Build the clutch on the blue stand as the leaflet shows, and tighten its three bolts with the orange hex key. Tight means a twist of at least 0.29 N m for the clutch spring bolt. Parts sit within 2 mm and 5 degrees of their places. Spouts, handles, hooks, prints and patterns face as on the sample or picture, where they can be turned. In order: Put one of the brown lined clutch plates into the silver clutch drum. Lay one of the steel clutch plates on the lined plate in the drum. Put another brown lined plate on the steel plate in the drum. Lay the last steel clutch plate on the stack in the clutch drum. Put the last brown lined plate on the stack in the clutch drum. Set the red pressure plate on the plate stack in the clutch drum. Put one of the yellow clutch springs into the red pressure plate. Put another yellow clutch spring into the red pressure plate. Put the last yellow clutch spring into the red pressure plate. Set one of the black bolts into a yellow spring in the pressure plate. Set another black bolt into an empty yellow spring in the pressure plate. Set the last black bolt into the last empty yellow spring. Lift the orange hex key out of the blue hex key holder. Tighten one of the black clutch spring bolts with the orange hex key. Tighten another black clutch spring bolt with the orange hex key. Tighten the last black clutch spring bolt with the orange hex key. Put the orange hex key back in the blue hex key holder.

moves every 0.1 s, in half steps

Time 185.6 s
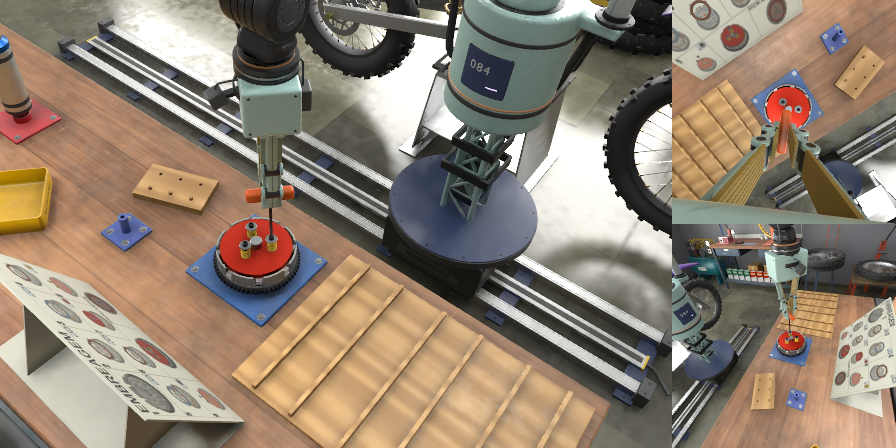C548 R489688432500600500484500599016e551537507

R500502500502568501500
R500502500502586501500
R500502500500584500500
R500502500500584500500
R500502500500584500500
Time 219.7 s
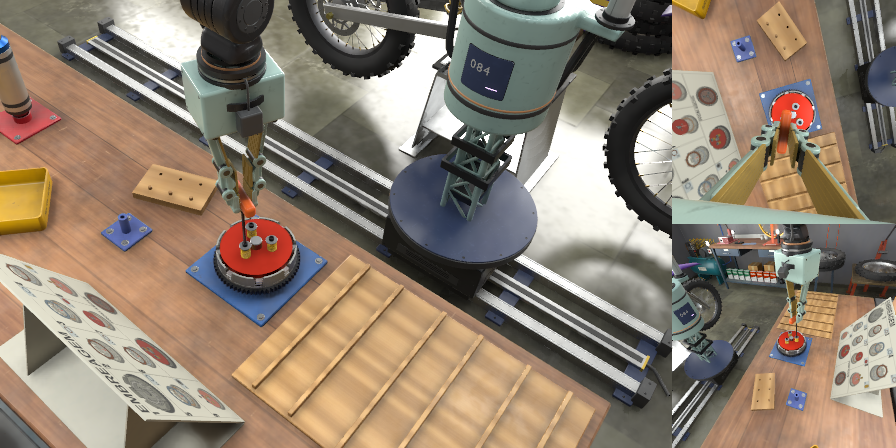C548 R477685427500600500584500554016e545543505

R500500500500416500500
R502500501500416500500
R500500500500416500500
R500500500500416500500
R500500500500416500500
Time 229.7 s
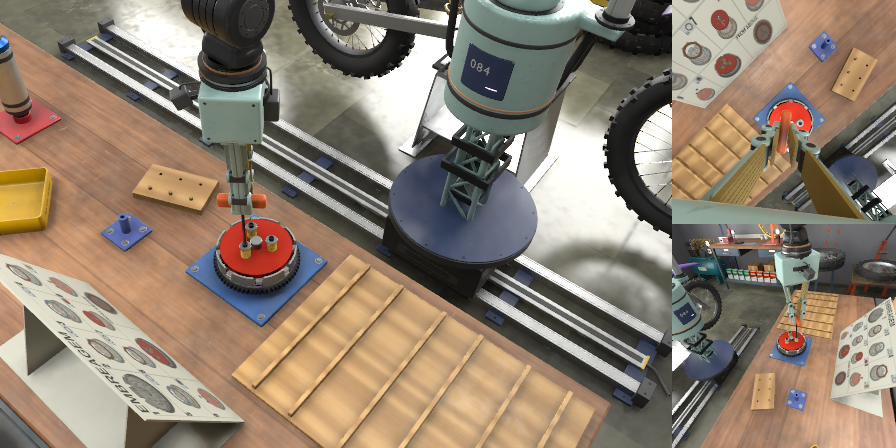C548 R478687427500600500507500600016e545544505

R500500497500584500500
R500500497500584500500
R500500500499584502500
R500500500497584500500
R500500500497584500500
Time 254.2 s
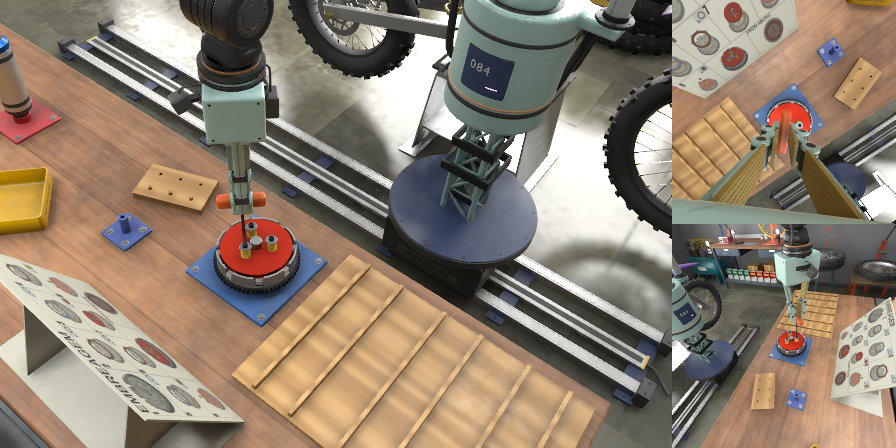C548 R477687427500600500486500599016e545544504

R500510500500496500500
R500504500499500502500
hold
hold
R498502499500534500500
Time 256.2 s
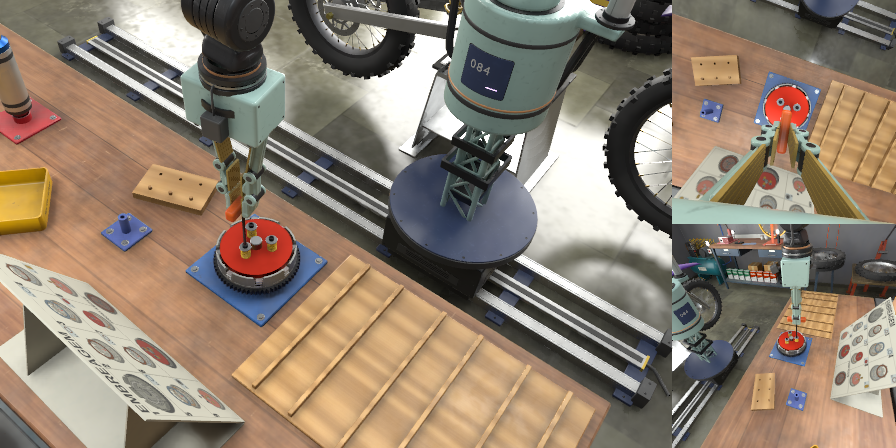C548 R477688427499600500585501447016e544545504

R498504499498584499500
R498504499498584499500
R498504499498584499500
R500504500499584502500
R500504500499584502500
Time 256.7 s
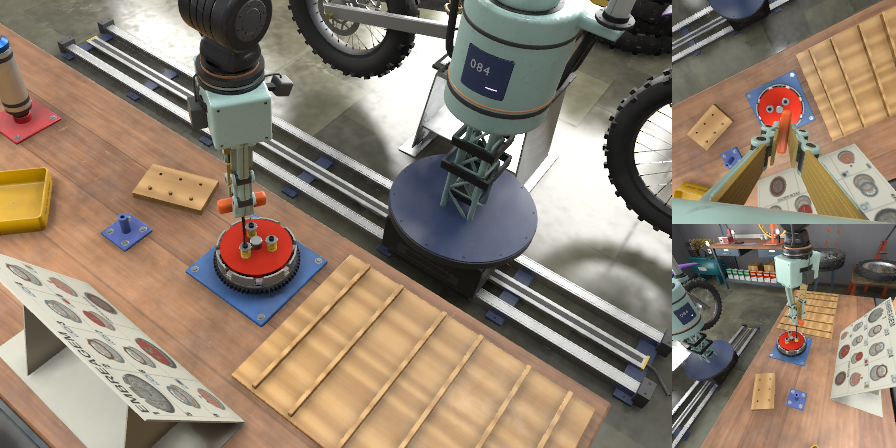C548 R477688427500600500525500403016e544545504

R500504500499584502500
R498504499498584499500
R498504499498584499500
R500504500497586500500
R500504500499584502500
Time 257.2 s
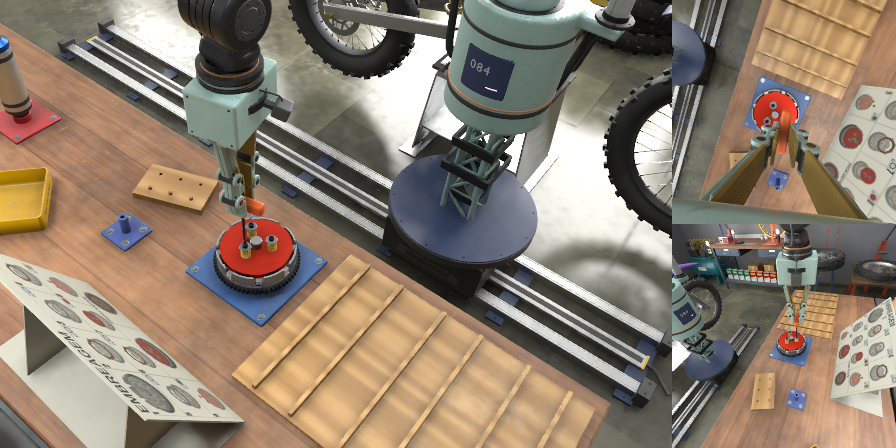C548 R477688427500600500451500413016e544545504

R500504500499584502500
R500504500498584499500
R500504500498584499500
R500504500499586502500
R501504498500586500500
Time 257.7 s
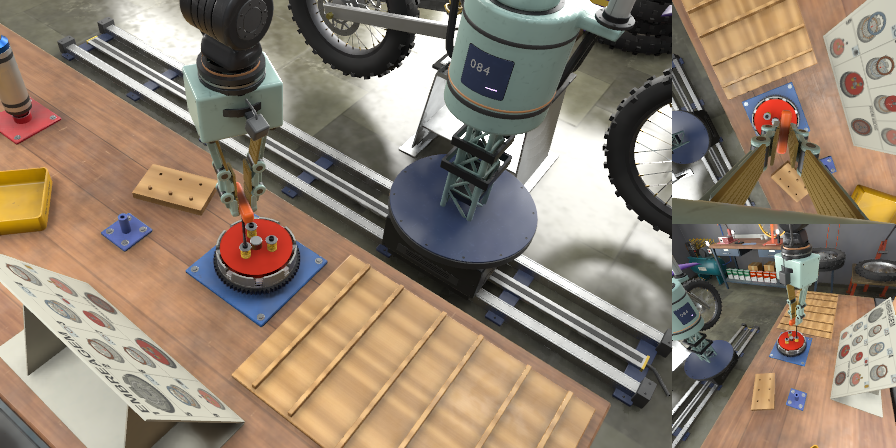C548 R477688427500600500405500469016e544544504

R500504497500586500500
R498504499498572499500
R500504500499552502500
R500500500500498500500
hold
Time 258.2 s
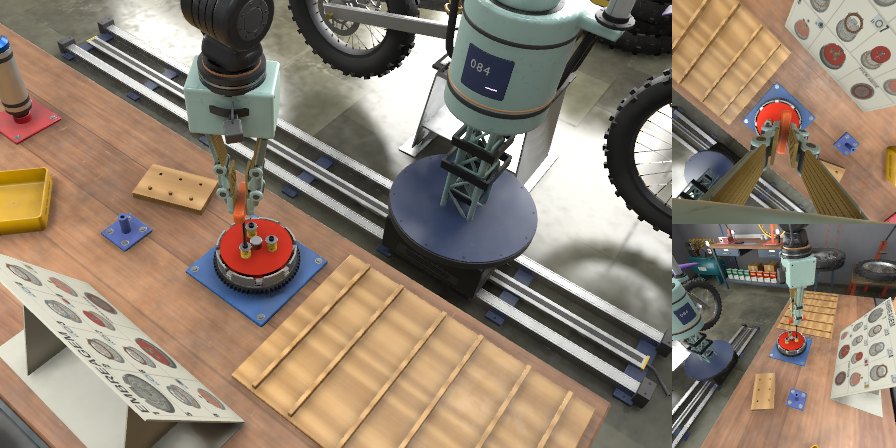C548 R477688427500600500400500502016e544544504

hold
hold
hold
R500500500500532500500
R500502500500558500500
R500502500500546500500
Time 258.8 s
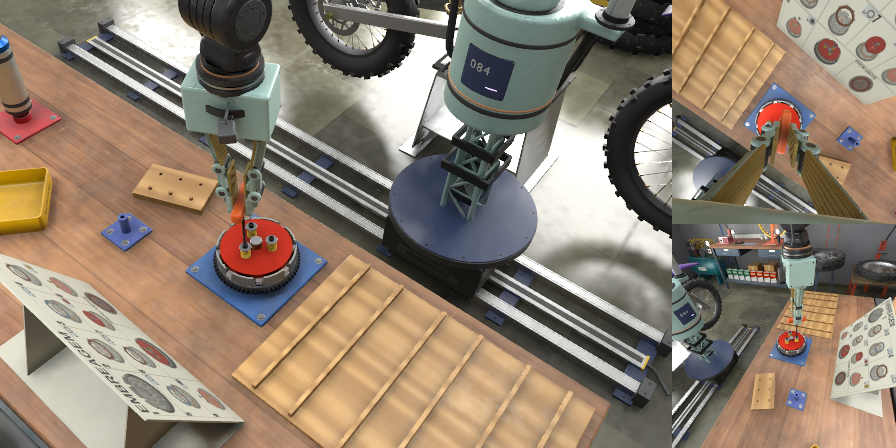C548 R477688427500600501402500520016e544545504

hold
hold
hold
R500502500500496500500
R500502500500488500500
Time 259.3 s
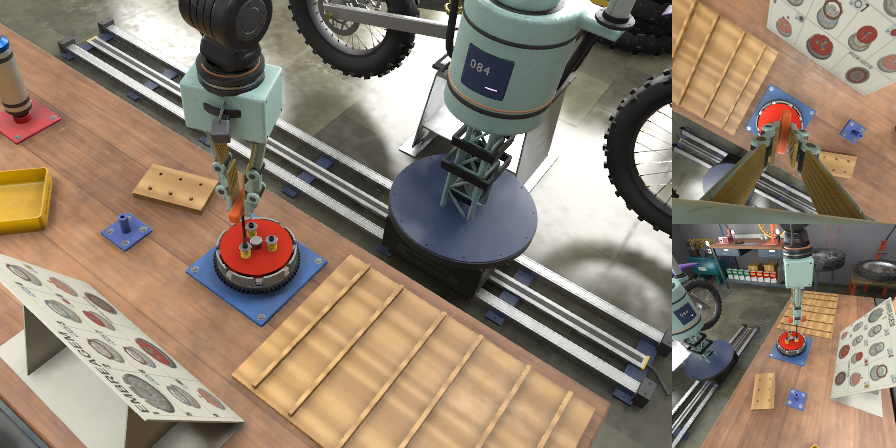C548 R477688427500600500403500525016e544545504

R500502500500490500500
hold
hold
R500494500500498500500
R500486500
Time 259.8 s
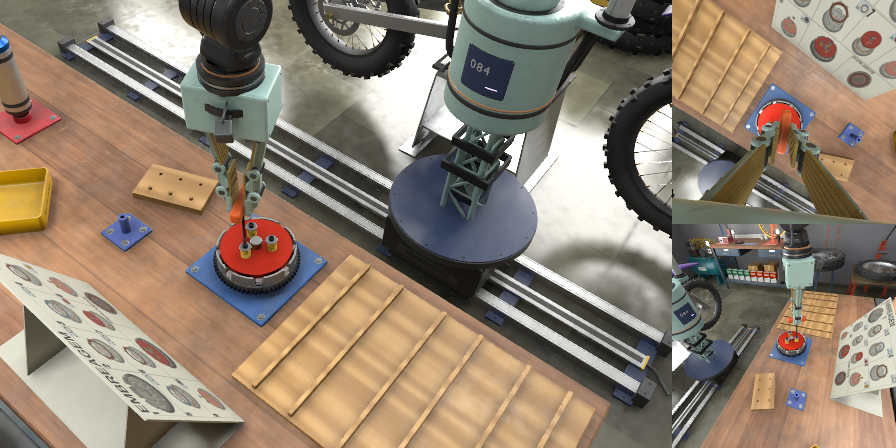C548 R477688427500600500402500520016e544545504

R500480500
R502480501500494500500
R502488501500466500500
R500494500500434500500
R498500499500418500500
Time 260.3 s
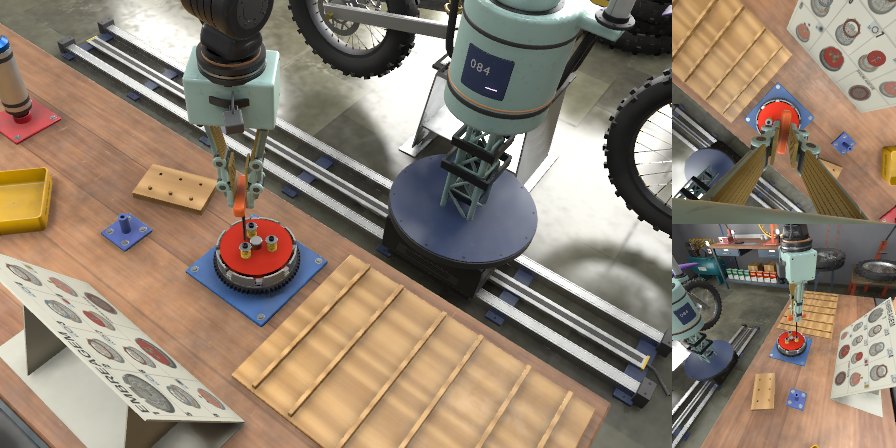C548 R477684427500600500400500497016e545543505

R498500499500414500500
R499500502500414500500
R499500502500414500500
R500500500500414500500
R498500499500414500500
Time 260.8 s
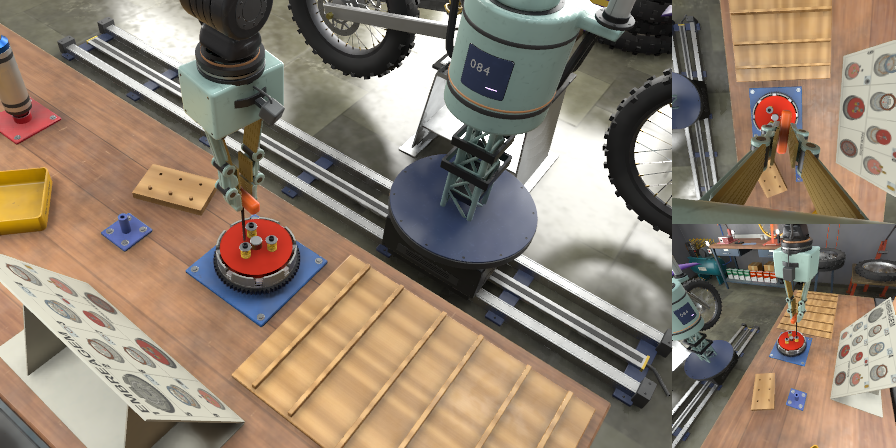C548 R477684427500600500431500428016e545543505

R500500497500414500500
R500500500500414500500
R500500500500414500500
R500498500500414500500
R501500498500412500500
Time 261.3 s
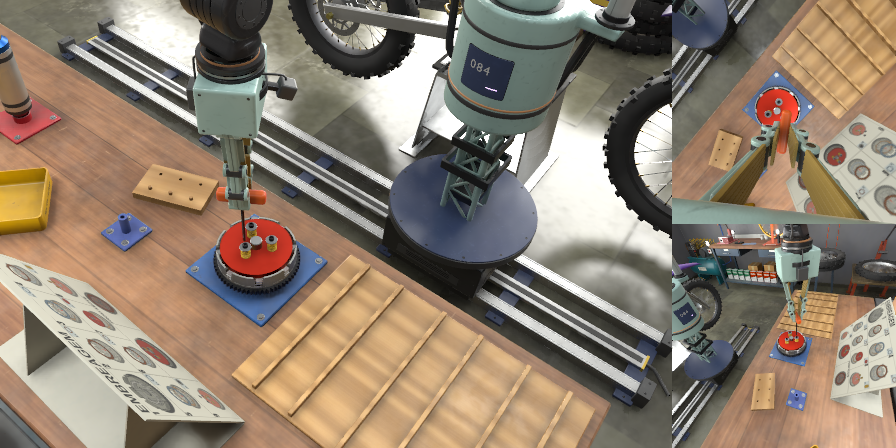C548 R477684427500600500501500400016e545543505

R501500498500412500500
R500500500500414500500
R500500500500414500500
R500500500500414500500
R501500498500414500500
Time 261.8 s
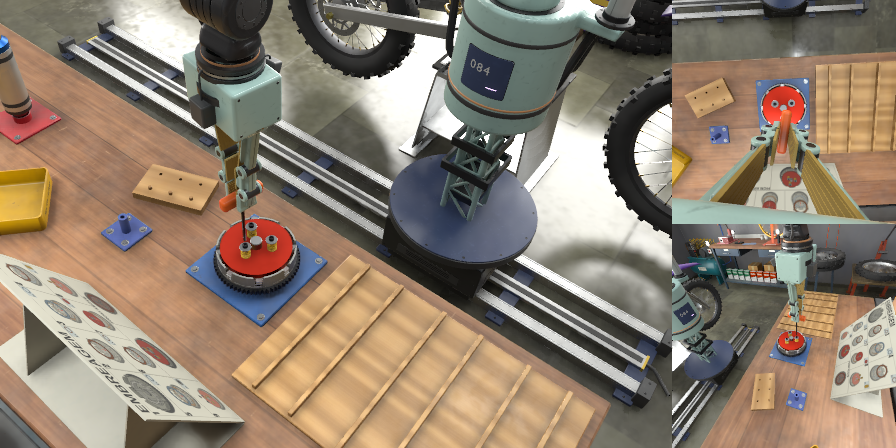C548 R477684427500600500572500430016e545543505

R500500500500414500500
R500500500500418500500
R500500500500448500500
R500500500500480500500
hold
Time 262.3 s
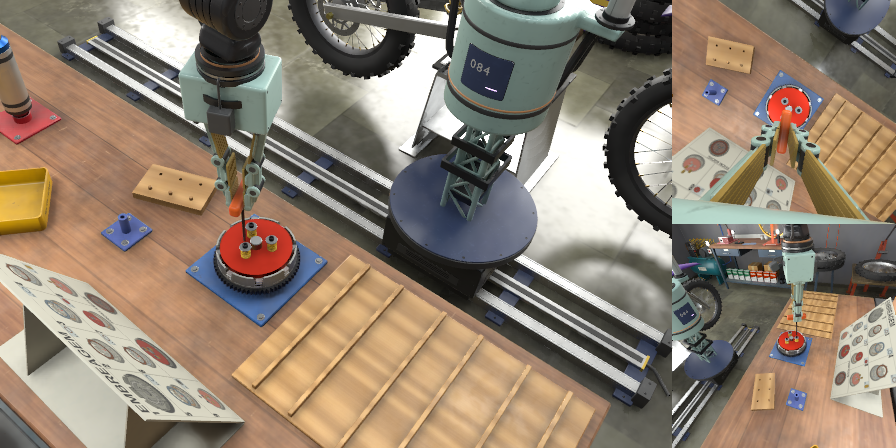C548 R477684427500600500597500478016e545543505

hold
R493490502500496500500
R482482507500490500500
R461484516500478500500
R440494523500468500500
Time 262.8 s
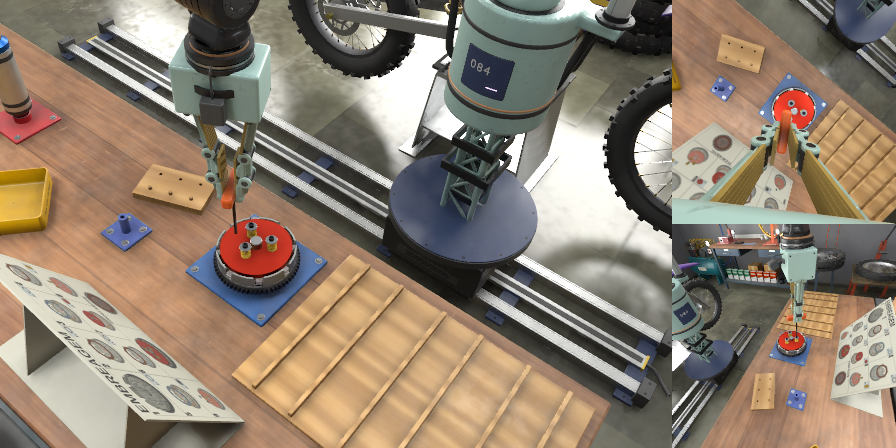C548 R472682429500600500599500489016e544543507

R430502527500462500500
R426502529500462500500
R427502530500462500500
R427502528500460503500
R428500529500460503500
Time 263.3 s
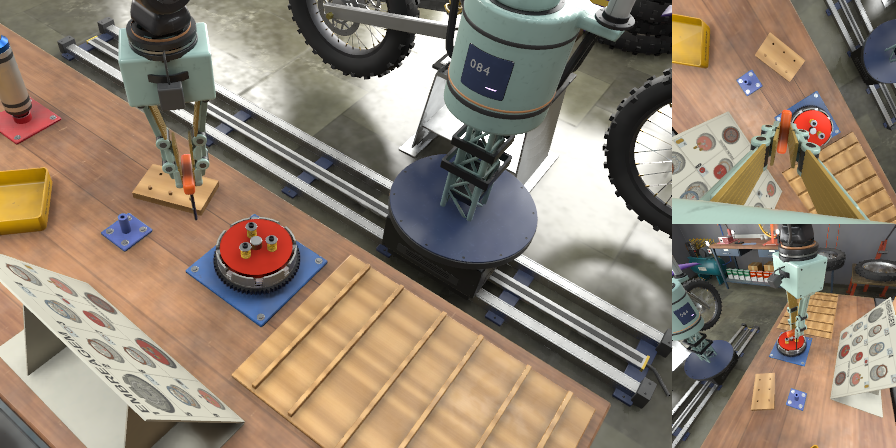C548 R453682436501600500597499524016e532550510

R428502529500462503500
R427504528499462502500
R428502529499462502500
R428502529499462502500
R428502529500462503500
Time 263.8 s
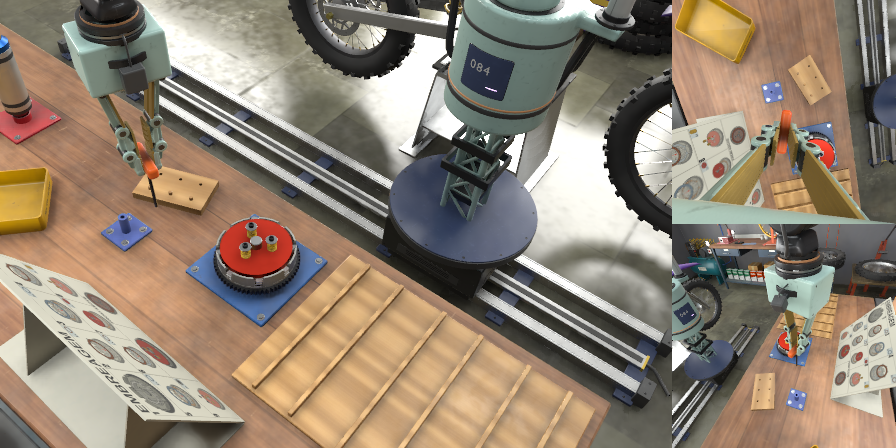C548 R435682444501600500583499556016e522559514

R427502528500462503500
R430504527500462503500
R439512524499464502500
R450526520499468502500
R465546514500480503500
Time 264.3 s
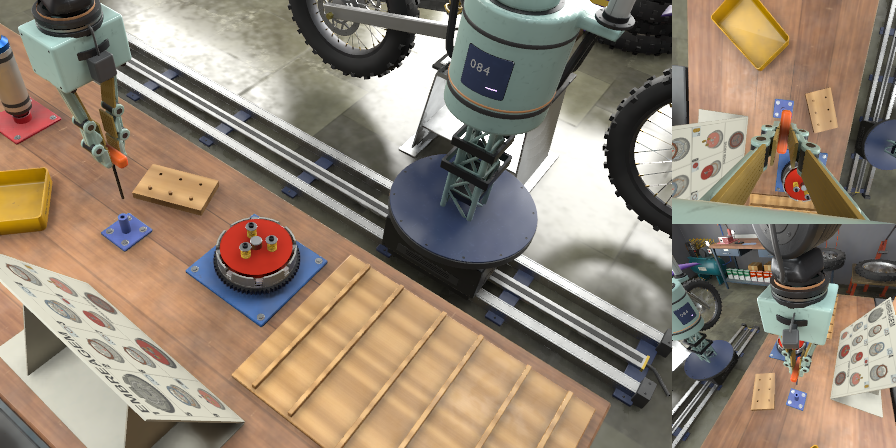C548 R419686450501600500562499579016e511570517

R478560509
R490562503
R498550499
R501526498
hold
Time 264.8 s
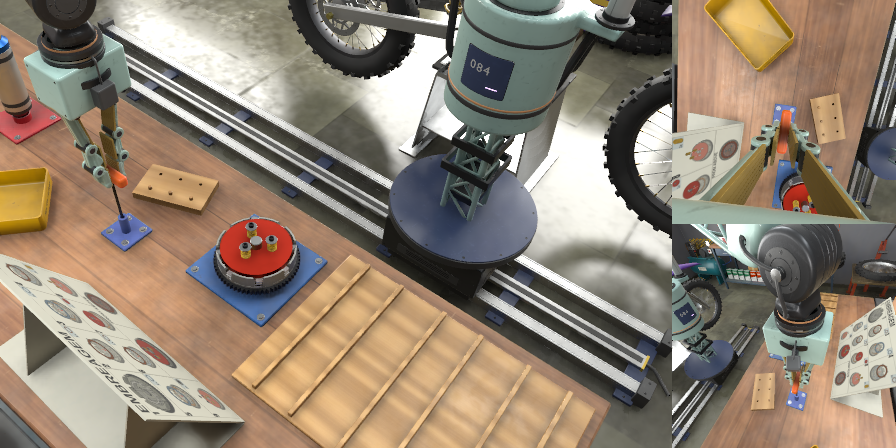C548 R417698451500600501561500579016e508577516

hold
hold
R500502500
R502506501
R502510501
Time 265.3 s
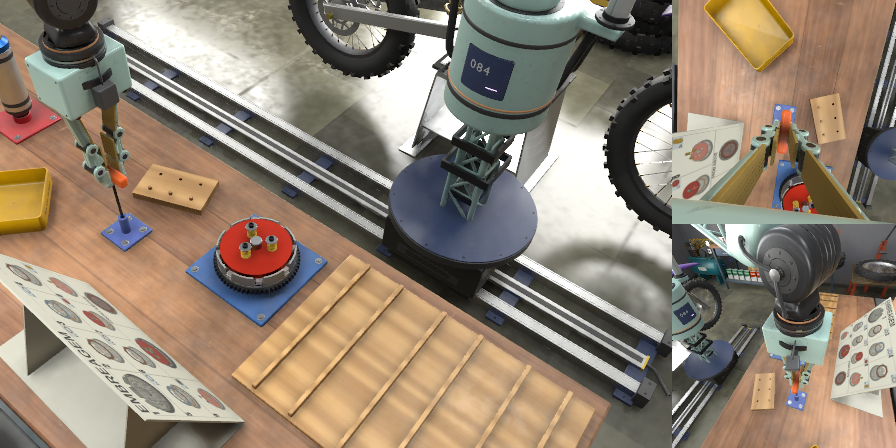C548 R417698451500600500561500579016e509577516

R500512503
R499512502
R500512500
R500510500
hold
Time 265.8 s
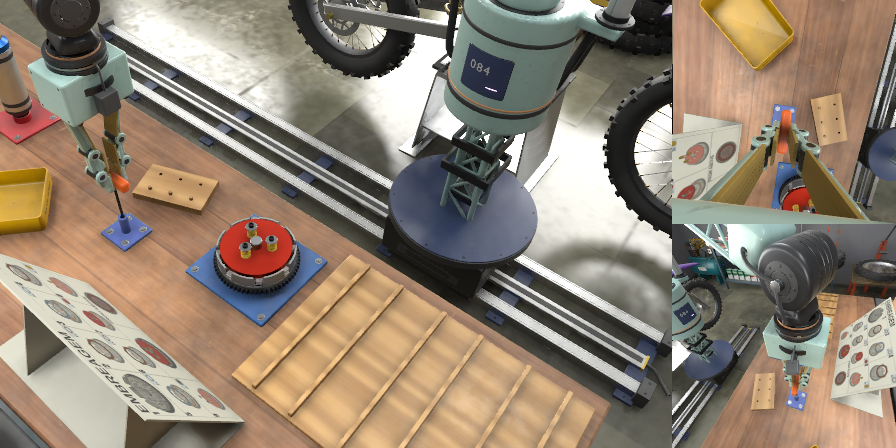C548 R417701451500600501561500579016e508578516

hold
hold
R500514500
R501530498
R501542498
R500538500
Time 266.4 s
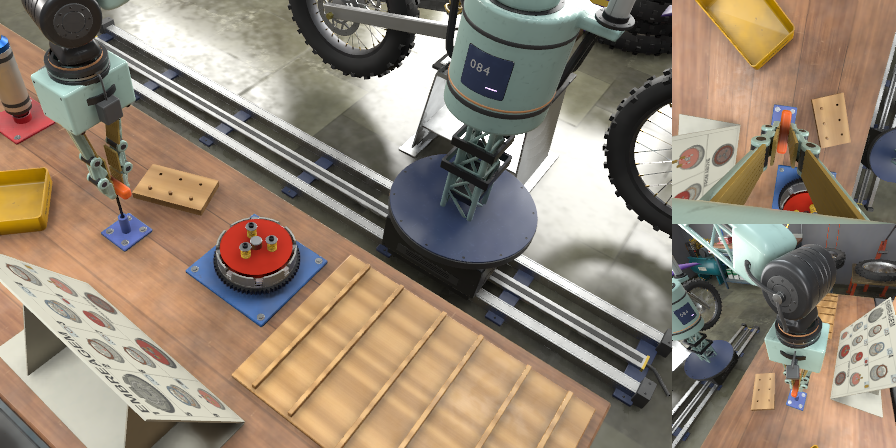C548 R417706451500600501561499579016e507580515

R500522500
R500510500
hold
hold
R500500500500500500528
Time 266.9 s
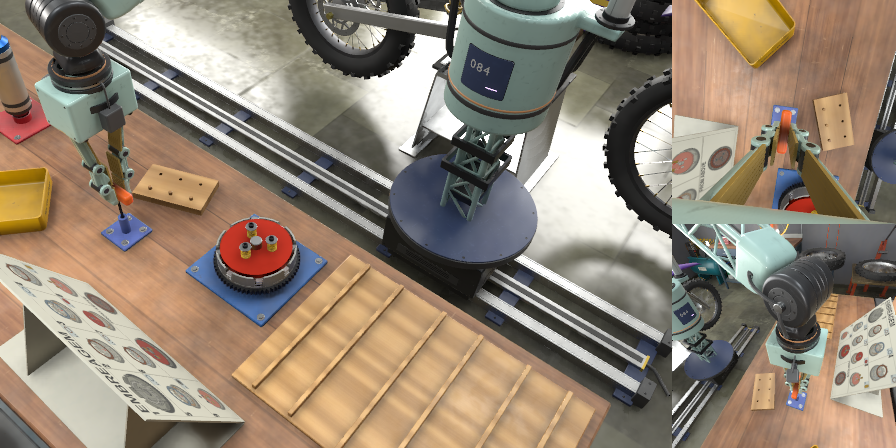C548 R417709451500600500561500579016e507581515

hold
hold
hold
hold
hold
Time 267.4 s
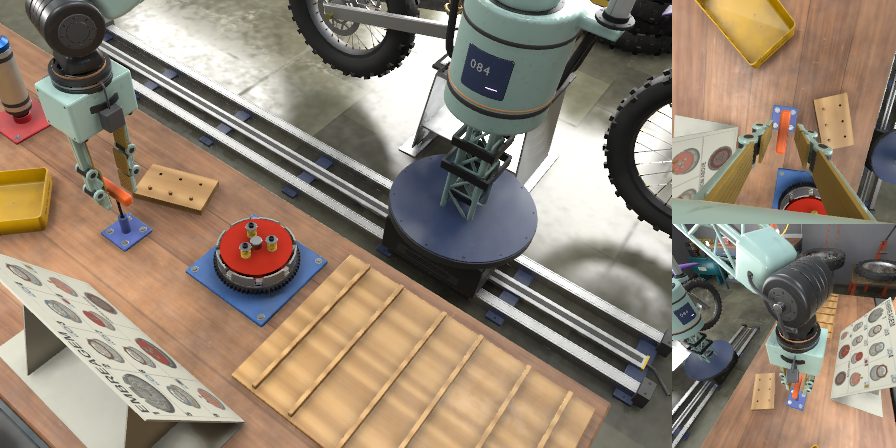C548 R417709451500600500561500579044e507581515

hold
hold
R500482500
R500462500
R503430502
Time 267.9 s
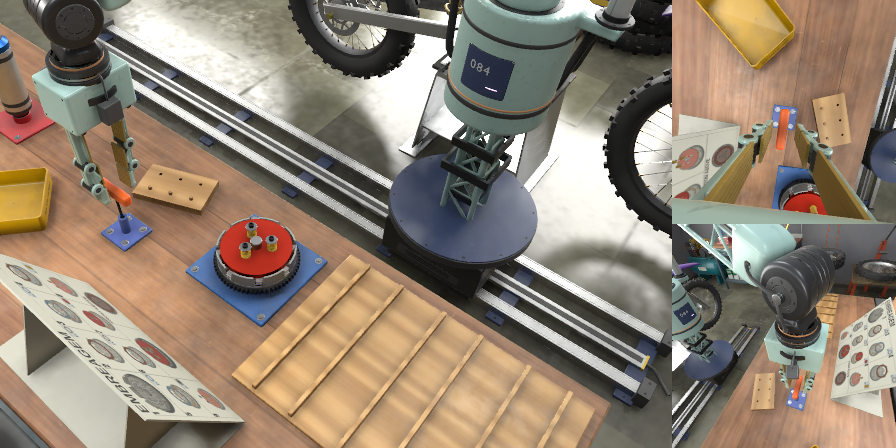C548 R417704451500600500561500579044e507579515

R508410506
R524402518
R537412528
R537436528
R527456520
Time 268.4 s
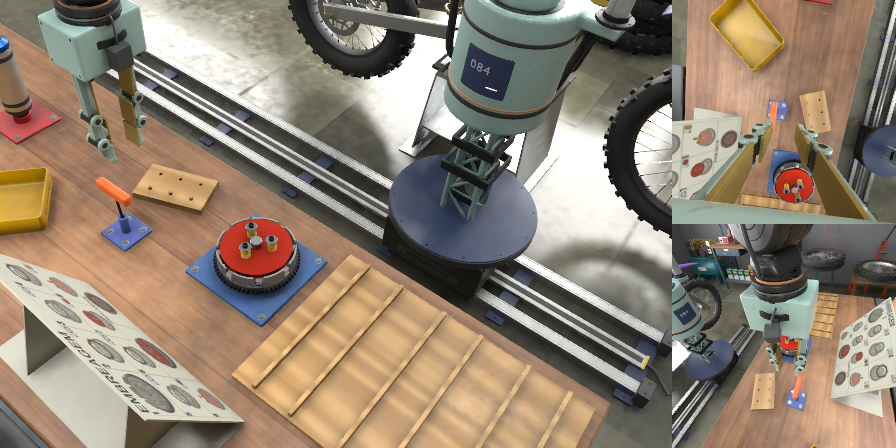C548 R424683456499600500561501579044e515560521

R514482511
hold
R500502500
hold
hold
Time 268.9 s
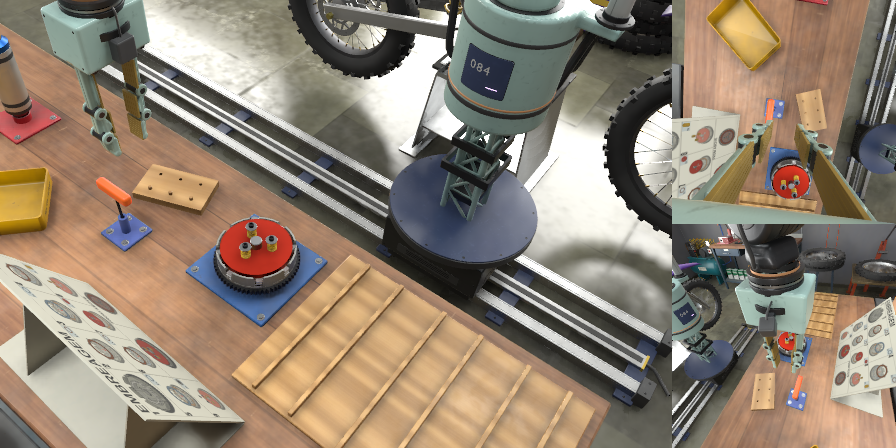C548 R425681457500600500561500579044e516558522

hold
hold
hold
hold
hold
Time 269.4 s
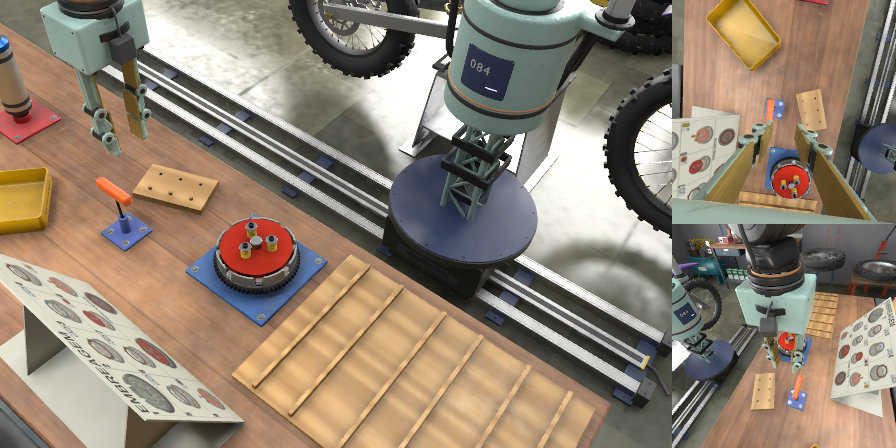C548 R425682457500600500561500579044e516558522

hold
hold
hold
hold
hold
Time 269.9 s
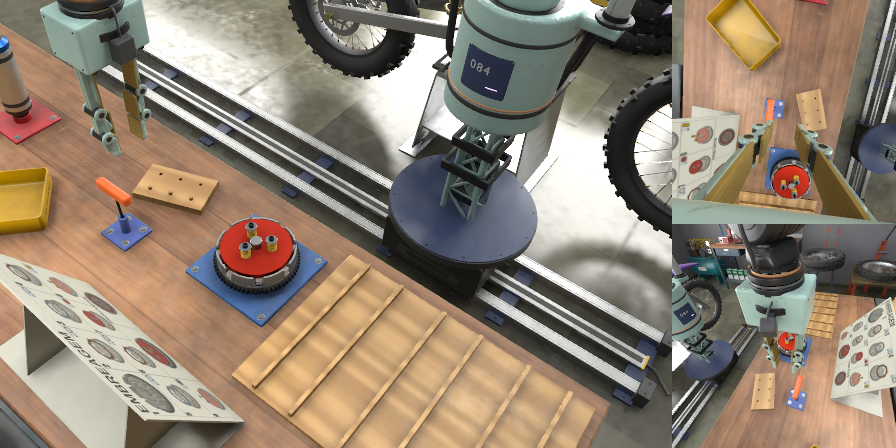C548 R425682457500600500561500579044e516558521

done
